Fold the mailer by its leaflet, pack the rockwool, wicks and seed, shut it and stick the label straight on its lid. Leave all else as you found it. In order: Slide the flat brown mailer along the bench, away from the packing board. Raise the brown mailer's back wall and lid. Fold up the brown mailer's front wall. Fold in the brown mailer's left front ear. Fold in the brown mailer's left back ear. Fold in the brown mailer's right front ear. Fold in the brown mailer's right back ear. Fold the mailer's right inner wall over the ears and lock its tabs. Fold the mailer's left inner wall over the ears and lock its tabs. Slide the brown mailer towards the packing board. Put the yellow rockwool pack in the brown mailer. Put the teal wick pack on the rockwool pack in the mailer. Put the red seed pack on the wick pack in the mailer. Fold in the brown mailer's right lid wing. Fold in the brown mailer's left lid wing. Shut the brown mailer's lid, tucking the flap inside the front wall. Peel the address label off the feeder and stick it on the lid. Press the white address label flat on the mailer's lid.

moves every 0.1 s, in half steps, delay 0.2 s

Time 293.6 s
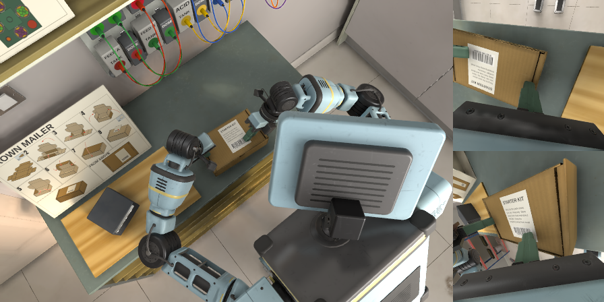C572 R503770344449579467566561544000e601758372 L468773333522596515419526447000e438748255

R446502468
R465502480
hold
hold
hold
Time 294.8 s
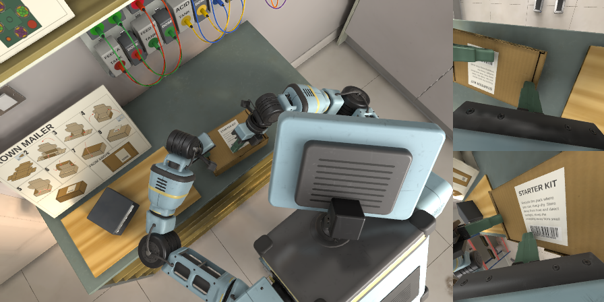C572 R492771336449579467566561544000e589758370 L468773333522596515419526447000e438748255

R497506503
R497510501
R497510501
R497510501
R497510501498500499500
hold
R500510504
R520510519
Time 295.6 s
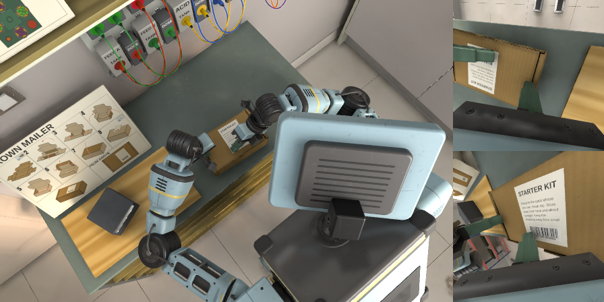C572 R492771336448578466565562543000e589758370 L468773333522596515419526447000e438748255

R542510534
R557512546
R555512546
R530510544
R500508543
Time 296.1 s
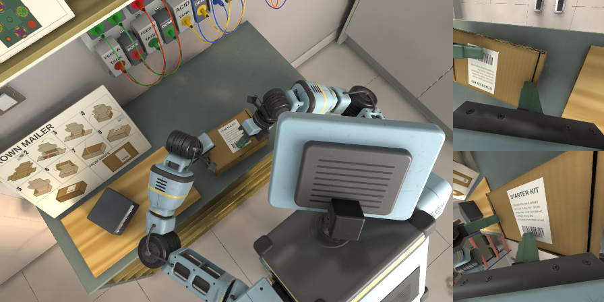C572 R500770342447578466564563543000e600759371 L469773333522596515420527447000e438748255

R478510543
R469512535
R459512512
R449512486
R443514471
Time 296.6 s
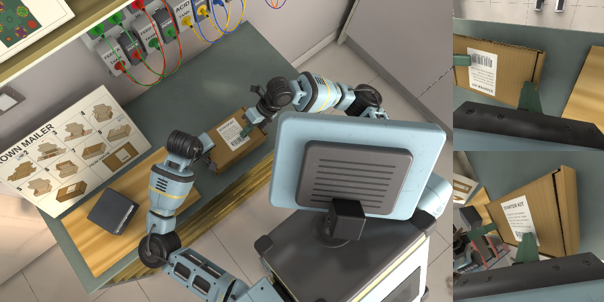C572 R498770350448578465565562543000e596758371 L468773333521596516420526446000e438748255

R444514469
R449512486e458494492
R456512508
R464512526
R473512536
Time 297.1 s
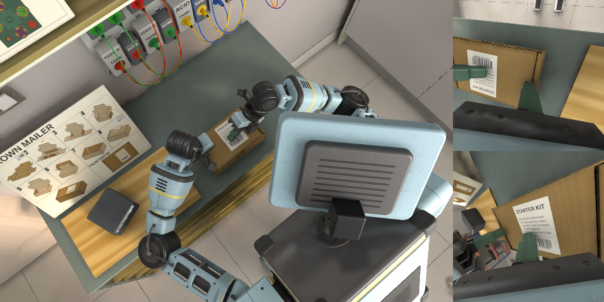C572 R488770346449579466566561543000e587756370 L468773333521597515420526446000e438748255

R503512542
R531514547
R553514549
R559514547
R539514533501502496500
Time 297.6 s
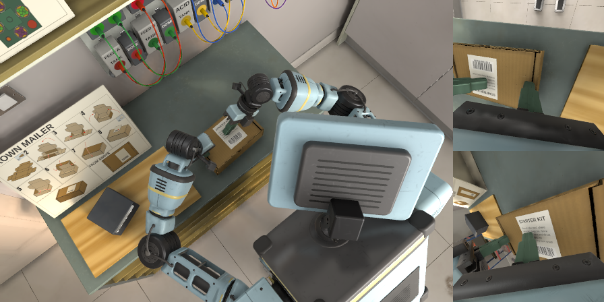C572 R487770353448578465565563543000e589756371 L468773333521596516420527447000e438748255

hold
R506512511
hold
R504510510501498496500
R490504515501484496500
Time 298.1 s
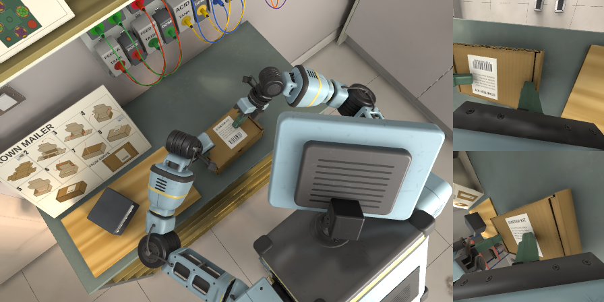C572 R493770358447578465564563543000e593756371 L468773333522596516420527447000e438748255

R474498522501472496500
R465506523501478498500
R469514513
R465516495
R453514473501500498500
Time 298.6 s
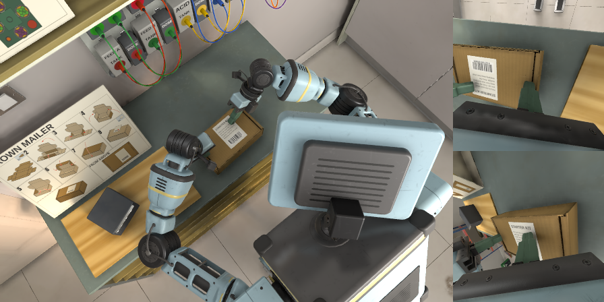C572 R489769361454578458558562553000e586754370 L468773333521597515420526447000e438748255

R441516453e455496484
R441516448
R461516463
hold
hold
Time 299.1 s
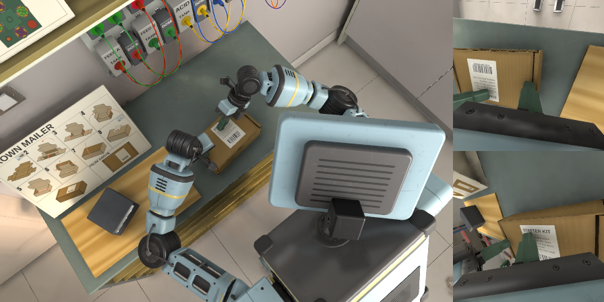C572 R479769354454579460559561553000e577752367 L468773332521597515420525446000e438748255

hold
R494490493 L504504501
R501466496498498499511 L500478496499502497520
R530452512 L488448476e482458480
R566450529499500502522 L475426454502500501540e470438458
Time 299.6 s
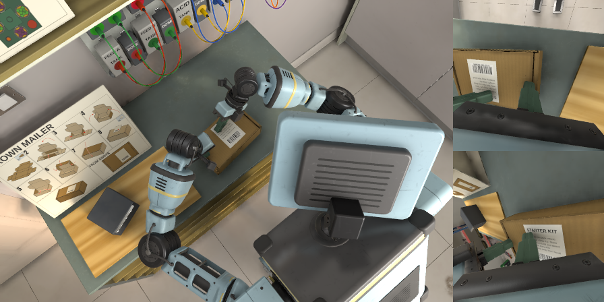C572 R478767353455579459559561554003e574750367 L468771332522597514419525447003e438747256

R588456537 L469420438500500500527e467432444
R597462543498500499513 L465424432498500499528e471438439
R600464546 L462432438e477448444
R599464544500500500514 L471448449e484454448
R601466545 L485470473e492472471
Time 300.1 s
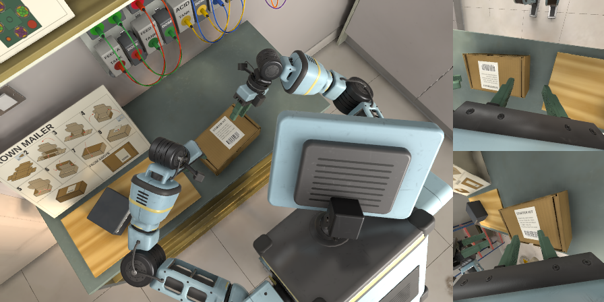C572 R497756362455579459558561553037e588748372 L460753318521597514419526447060e431733245

R599464544500500500509 L495488491e499488493
R586470539
R569474532
R538488517
R513496505
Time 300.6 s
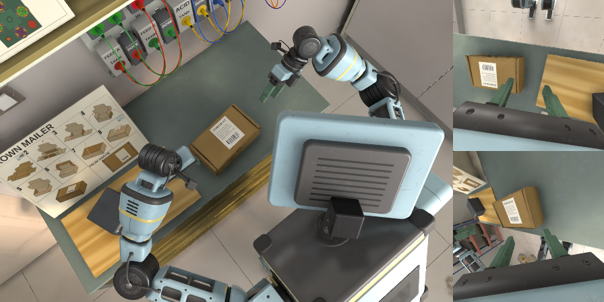C572 R524746374454579459558562553059e611744376 L457747313522597514419526447060e429727238

R500502500
hold
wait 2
R501500498
hold
R501500498
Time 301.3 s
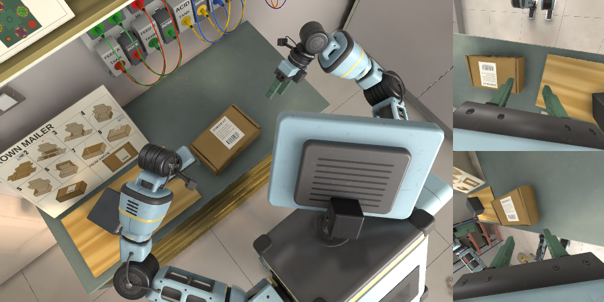C572 R526746374454579459558561553059e613744376 L457748313522597514419526447060e429727238

hold
hold
hold
hold
hold
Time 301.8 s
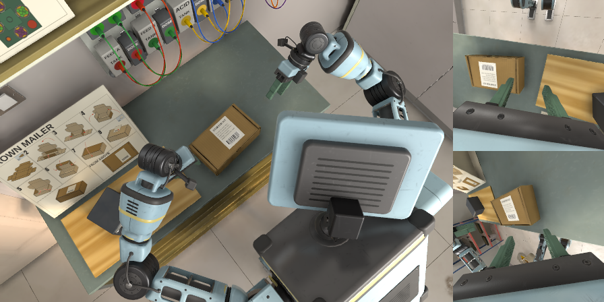C572 R526746374454579459558561553059e613744376 L457748313522597514419526447060e429727238

hold
hold
hold
hold
hold
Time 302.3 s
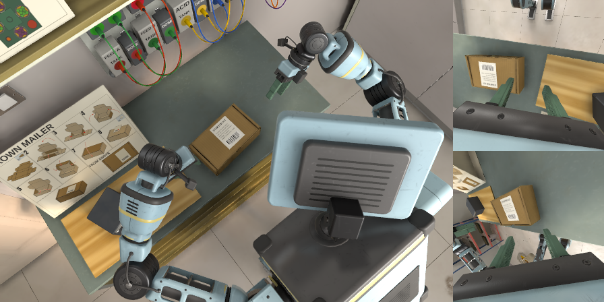C572 R526746374454579459558561553059e613744376 L457748313522597514419526447060e429727238

done
